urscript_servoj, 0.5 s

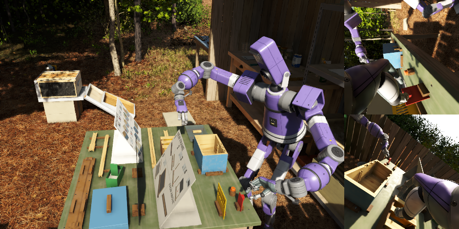R joints -12 109 29 91 146 -51 -65, 505 -342 214, 7 11 -99, 54 83 14, 29, tips 15 24 124, 23 69 125, 6 69 125, -10 40 67. L joints 76 49 -50 67 128 -67 -154, 597 218 82, 68 -48 -55, 58 82 0, 16, tips 15 -25 124, 15 -68 126, 6 -43 75, -10 -40 66. Torso joints 413. Base. Camera 1542 707 988, -60 -67 -44, -75 66 1
servoj([-0.2155, 1.9092, 0.5022, 1.5862, 2.5484, -0.8917, -1.1399]) # right
rq_move(177) # right
set_thumb([0.015, 0.024, 0.124]) # right
set_index([0.023, 0.069, 0.125]) # right
set_middle([0.006, 0.069, 0.125]) # right
set_ring([-0.010, 0.040, 0.067]) # right
servoj([1.3182, 0.8605, -0.8803, 1.1703, 2.2416, -1.1762, -2.6817]) # left
rq_move(213) # left
set_thumb([0.015, -0.025, 0.124]) # left
set_index([0.015, -0.068, 0.126]) # left
set_middle([0.006, -0.043, 0.075]) # left
set_ring([-0.010, -0.040, 0.066]) # left
set_torso([0.413])
set_base([0.000, 0.000, 0.0000])

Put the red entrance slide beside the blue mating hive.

servoj([-0.2186, 1.9109, 0.5034, 1.5841, 2.5493, -0.8892, -1.1419]) # right
rq_move(176) # right
servoj([1.3522, 0.8127, -0.8927, 1.1099, 2.2171, -1.1823, -2.6598]) # left
set_index([0.016, -0.068, 0.125]) # left
set_base([0.000, 0.000, -0.0001])
